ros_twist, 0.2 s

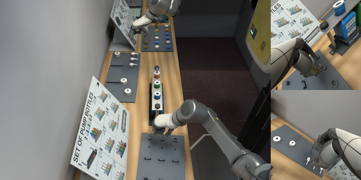R 601 -302 1082, 0 0 -100, 100 0 0, 33, tips 15 26 134, 26 75 135, 7 75 135, -11 44 71. L 487 186 916, 0 0 -100, -96 26 0, 13, tips 15 -29 134, 17 -71 136, 7 -47 80, -11 -44 71. Base. Camera 550 769 1760, 6 -71 -70, -100 -4 -4

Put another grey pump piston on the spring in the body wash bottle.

right_twist: {linear: {x: 0.000, y: 0.000, z: 0.000}, angular: {x: 0.00, y: 0.00, z: 0.00}}
right_gripper: {position: 0.033}
right_thumb: {thumb_x: 0.000, thumb_y: 0.000, thumb_z: 0.000}
right_index: {index_x: 0.000, index_y: 0.000, index_z: 0.000}
right_middle: {middle_x: 0.000, middle_y: 0.000, middle_z: 0.000}
right_ring: {ring_x: 0.000, ring_y: 0.000, ring_z: 0.000}
left_twist: {linear: {x: -0.006, y: -0.004, z: -0.069}, angular: {x: 0.00, y: 0.00, z: 0.00}}
left_gripper: {position: 0.013}
left_thumb: {thumb_x: 0.000, thumb_y: 0.000, thumb_z: 0.000}
left_index: {index_x: 0.000, index_y: 0.000, index_z: 0.000}
left_middle: {middle_x: 0.000, middle_y: 0.000, middle_z: 0.000}
left_ring: {ring_x: 0.000, ring_y: 0.000, ring_z: 0.000}
cmd_vel: {linear: {x: 0.000, y: 0.000}, angular: {z: 0.00}}
